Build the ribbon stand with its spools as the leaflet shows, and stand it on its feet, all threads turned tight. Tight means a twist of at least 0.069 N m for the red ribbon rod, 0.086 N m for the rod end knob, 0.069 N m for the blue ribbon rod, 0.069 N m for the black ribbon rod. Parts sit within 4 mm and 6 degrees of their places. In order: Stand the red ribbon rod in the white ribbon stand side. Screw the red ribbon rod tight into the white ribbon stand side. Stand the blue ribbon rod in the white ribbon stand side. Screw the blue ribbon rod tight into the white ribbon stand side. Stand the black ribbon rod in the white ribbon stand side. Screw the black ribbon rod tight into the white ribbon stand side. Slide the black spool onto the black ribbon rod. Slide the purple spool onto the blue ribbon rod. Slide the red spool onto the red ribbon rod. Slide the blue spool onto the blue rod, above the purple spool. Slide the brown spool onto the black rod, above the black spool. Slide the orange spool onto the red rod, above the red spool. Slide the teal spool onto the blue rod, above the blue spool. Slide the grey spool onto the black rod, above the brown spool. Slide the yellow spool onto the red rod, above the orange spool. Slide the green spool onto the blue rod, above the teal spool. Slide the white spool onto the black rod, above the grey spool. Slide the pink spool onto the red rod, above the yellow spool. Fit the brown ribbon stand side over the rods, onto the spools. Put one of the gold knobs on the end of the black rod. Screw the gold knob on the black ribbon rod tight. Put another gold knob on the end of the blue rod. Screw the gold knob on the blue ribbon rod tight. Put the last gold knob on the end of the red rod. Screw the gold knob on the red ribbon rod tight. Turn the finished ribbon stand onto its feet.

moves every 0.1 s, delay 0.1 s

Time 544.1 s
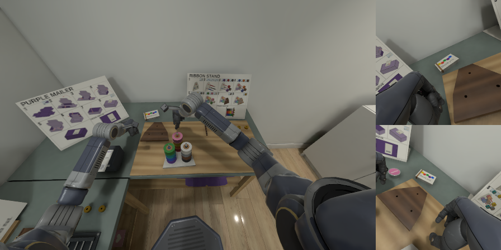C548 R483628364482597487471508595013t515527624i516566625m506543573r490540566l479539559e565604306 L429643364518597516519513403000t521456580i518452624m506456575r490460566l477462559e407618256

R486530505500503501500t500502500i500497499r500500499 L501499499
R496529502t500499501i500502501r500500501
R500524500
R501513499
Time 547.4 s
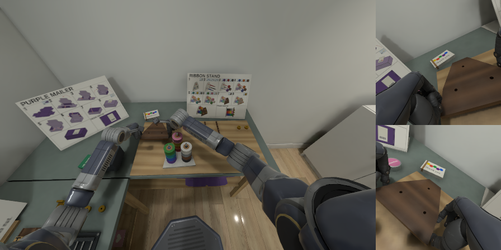C548 R473650367481597487476509597013t514527624i515566625m506543574r490540567l479539560e554608304 L432650364517597516520513403000t521456580i516448626m506456575r490460566l477462559e410620255

R496462497t502511498i502490498l501500497e499485511 L508464499i501507498
R496461497m500500497r500500497e498483512 L508463499
R496461497m500500497r500500497l501501498e497483511 L507462499i501506498
R496462497t501499501i500501501m500500497r500500497l501500498 L507462499
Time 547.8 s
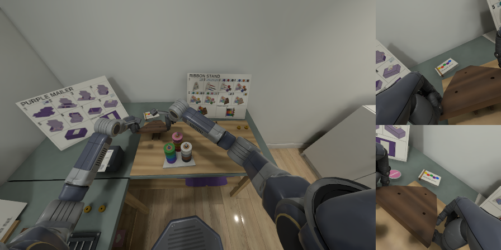C548 R473635367481597487476508597000t515536622i516558623m506543571r490540563l479539557e555603308 L432635364517597516520513403000t521456580i517451625m506456575r490460566l477462559e407616259

R497462496t501496501i500504501m500500497r500500497l500500498 L508462498e490482516
R499463494t500495501i499505501m500500497l500500498 L510463496
R505469487t500495501i499506501m500501498r500501499l500501499 L516470489
R513478479500498501500t501496501m500500501 L524479481
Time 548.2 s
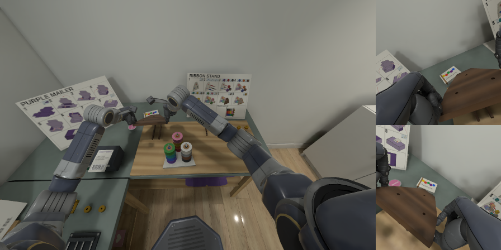C548 R474619367481597487476508597002t514534623i516559623m506543567r490540560l479540554e554597311 L433619364517597517520513403000t521456580i517453624m506456575r490460566l477462559e402609265

R519487474t501497501i499504501r500501501l500500502 L530488475500500499500
R521495472500498501500t501497501m500500503r500501502e521510492 L532496472i500503499
R522499471499497501500i499504501m500500503r500500503l500499503 L533499472500500500500
R522499471i500503501 L533500472e506507498
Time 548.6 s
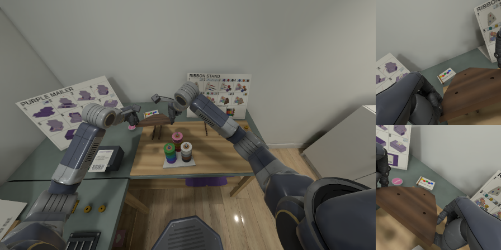C548 R482613358481597487475508597007t514530624i515562624m506543568r490541561l479540555e562600309 L441613354517597517521513403000t521456580i517453624m506456575r490460566l477462559e403611264

R521499471i500503501m500500502 L532500471499500499500i500502499e506506499
R521499471500497500500m500500502r499500501l500500501 L532500471e508507499
R521499470t502499500 L532499471500500499500e510507501
R521499470r500500501 L532499471e510506503
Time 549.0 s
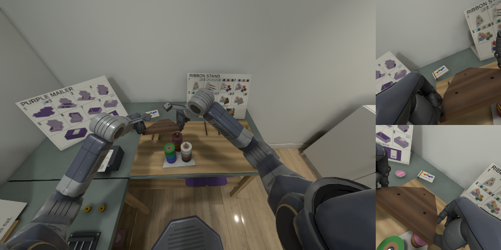C548 R493613347481597487473508596009t513529624i515563625m507543571r490541563l479540557e571606303 L453613343517597517523513404000t521456580i517454624m506456575r490460566l477462559e406614262

R521500471499498500500 L532500471e511505505
R521500471499497500500r500500501 L532501471e512504506
R519501472l501500501 L530501473500500499500i499500500e512504506
R516503475 L527503476i500499500
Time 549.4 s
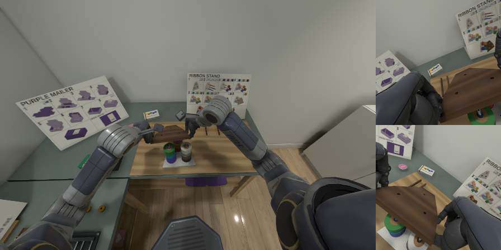C548 R504613335481597486472508596009t513529624i515563625m507543572r490540564l478540558e578611295 L464613331517597517524513404000t521456580i517454624m506456575r490460566l477462559e410617263

R509506483m500500501 L520507484
R502509490 L512509491499501500500
R497507494t503500500 L507507496
R495502496500498501500
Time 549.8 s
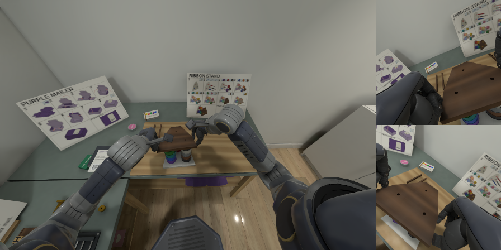C548 R510615330481597486472508596011t512528624i515565625m507543572r490540565l479540559e581616288 L470615325517597518525513404000t521456580i517452624m506456575r490460566l477462559e413619263

hold
hold
R496502496502499502500 L506500499503502500500
R496504495504500503500 L506501500505503501500
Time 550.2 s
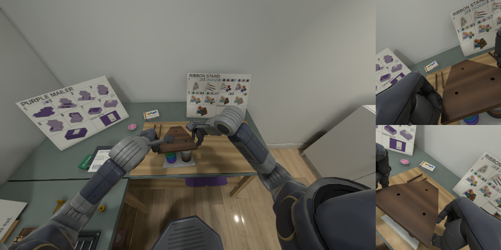C548 R511616329481597486471508595011t512528624i515565625m507543573r490541565l479540559e581616287 L470617324516597517525513404000t521456580i517453624m506456575r490460566l477462559e413620262

R496505495505501503500 L505503500505503502500
R495504495504500502500 L505504499504503501500
R495505496502499501500 L506505499503502500500
R495506497 L506506499i500499500
